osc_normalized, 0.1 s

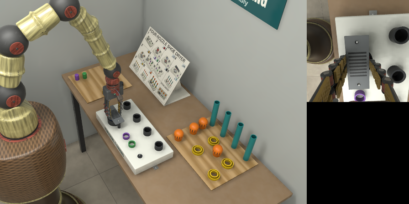R 472 138 867, -1 0 -100, 97 23 -1, 51. Base. Camera 228 -1116 2144, 25 68 -69, 95 -31 4

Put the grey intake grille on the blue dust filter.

[0.000, 0.000, -0.013, 0.000, 0.000, 0.000, 0.27, 0.000, 0.000, 0.000]
